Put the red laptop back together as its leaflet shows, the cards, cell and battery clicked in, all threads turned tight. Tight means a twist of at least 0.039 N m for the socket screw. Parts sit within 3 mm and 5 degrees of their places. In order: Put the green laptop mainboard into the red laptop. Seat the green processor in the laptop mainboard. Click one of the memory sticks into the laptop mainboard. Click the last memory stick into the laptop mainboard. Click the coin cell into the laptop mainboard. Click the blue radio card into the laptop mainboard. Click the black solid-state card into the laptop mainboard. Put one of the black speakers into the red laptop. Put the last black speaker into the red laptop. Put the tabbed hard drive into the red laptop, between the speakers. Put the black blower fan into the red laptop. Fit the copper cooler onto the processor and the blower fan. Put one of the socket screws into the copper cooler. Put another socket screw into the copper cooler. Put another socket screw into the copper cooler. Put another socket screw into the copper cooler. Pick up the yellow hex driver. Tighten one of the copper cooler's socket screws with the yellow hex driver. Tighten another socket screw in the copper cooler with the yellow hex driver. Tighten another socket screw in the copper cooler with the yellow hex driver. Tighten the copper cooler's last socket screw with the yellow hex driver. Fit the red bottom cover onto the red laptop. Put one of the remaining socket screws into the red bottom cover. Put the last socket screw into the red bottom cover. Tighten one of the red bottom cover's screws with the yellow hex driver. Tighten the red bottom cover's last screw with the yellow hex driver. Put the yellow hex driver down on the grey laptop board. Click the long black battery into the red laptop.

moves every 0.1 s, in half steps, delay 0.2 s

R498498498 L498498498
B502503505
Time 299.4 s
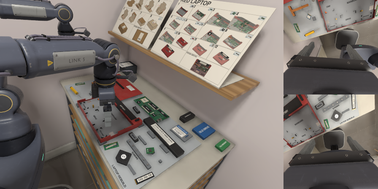C533 R475600359500600500525500403110e430528296 L419587433500600500526500403110e350525396

B508510518
R500500500 B516520535
B523530551
L500502504 B528538562
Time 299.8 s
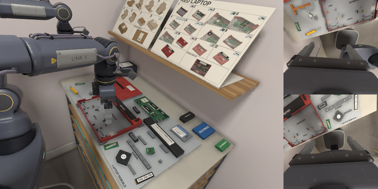C533 R475599368500600500530500405110e434528304 L415587439500600500530500405110e348525399

B530541568
B529540568
B527537563
B523531553
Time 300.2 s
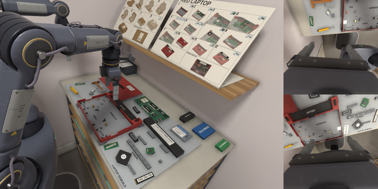C533 R472600408499600499548500412110e443528336 L399588465500600500548500412110e341525413

B517523540
B509512521
hold
hold
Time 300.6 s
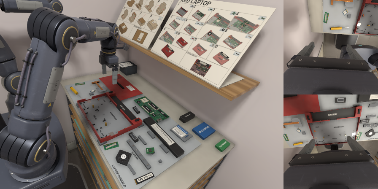C533 R465600431500600499558499418110e445528355 L386588479500600500558500418110e334525420

hold
hold
hold
hold
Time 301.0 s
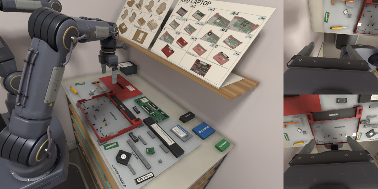C533 R465600430500600500558500418110e445528355 L387587479500600500558500418110e335525420

hold
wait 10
R518498498500486500460 L504516504500488500467
R538498503500470500460 L509536511500472500500
R561500507500454500460 L514558521500456500500
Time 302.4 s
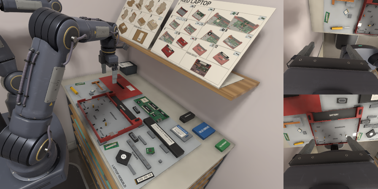C533 R466600430500600500558500419110e446529356 L387588479500600500558500419110e335525421

R575500508500442500500 L518572527500444500500
R585500507500434500464 L519582531500438500500
R587500509502432500500 L521584530502436500500
R587498509502432500500 L521584530502436500500
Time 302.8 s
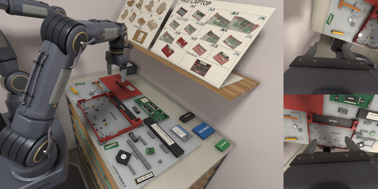C533 R479600432500600499583500444080e454534360 L390601484500600499582500443077e342524428

R587498507500432500500 L521586530502434500500
R583506507500436498500 L521584530502434500500
R575516508502442498500 L521582530502434500500
R555546505502456500500 L519582531500436500500
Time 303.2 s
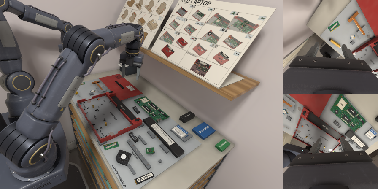C533 R497600434499600499599501489065e464542365 L394619491500600500599500486077e350526439

R532576501500472500500 L518580529502440498500
R518596500500482498500 L514576521502454498500
R516600499500486498500 L509566513502470500500
R516606499500488500500 L502550506500484500500
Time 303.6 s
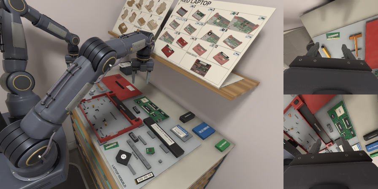C533 R508611436500600500598501518065e470549368 L399637498500600500595500530077e360531451

R518604500500486500500 L502534500
R524592500502482500500
R532576501502474500500 L500502498
R546550502502464500500
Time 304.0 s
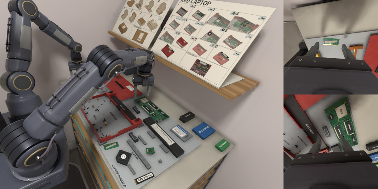C533 R511633436500600499596501528065e475556370 L399647499500600500592500540077e364533455

R555528505500458500500 L500498498
R547512504500464498500
R528506502500476498500
R512500499
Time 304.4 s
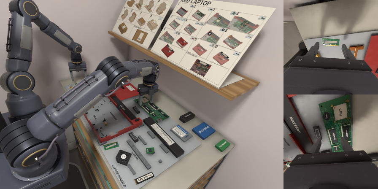C533 R521643438499600499586501552065e480567374 L399647499500600500592500540077e364533455

R506500498502496500500
hold
hold
R498498498
